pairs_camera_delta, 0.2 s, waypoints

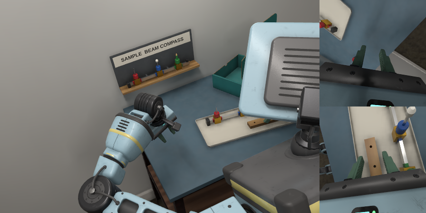R 434 39 1215, -46 76 46, -21 -59 78, 48. L 30 106 1074, 31 53 79, -72 67 -17, 35. Base. Camera 898, -17 -77 -62

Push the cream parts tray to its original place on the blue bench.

R: position x=-8 y=-34 z=-27 | L: position x=+0 y=+0 z=+0 | base forward=+0 left=+0 turn_left=+0.0
